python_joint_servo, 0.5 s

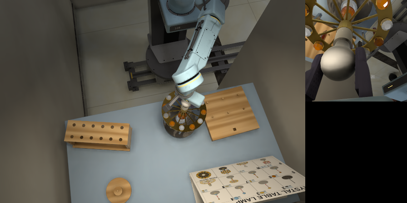R joints -3 56 -50 53 7 103 157, 689 -179 1074, -1 0 -100, -69 -72 0, 44. Torso joints 547. Base. Camera 996 -347 1947, -35 6 -94, 21 98 -2
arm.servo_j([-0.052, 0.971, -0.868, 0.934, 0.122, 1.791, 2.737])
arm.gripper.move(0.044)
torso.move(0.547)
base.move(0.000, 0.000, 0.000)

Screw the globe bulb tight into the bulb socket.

arm.servo_j([-0.076, 0.971, -0.906, 0.955, 0.144, 1.792, 2.847])
arm.gripper.move(0.039)
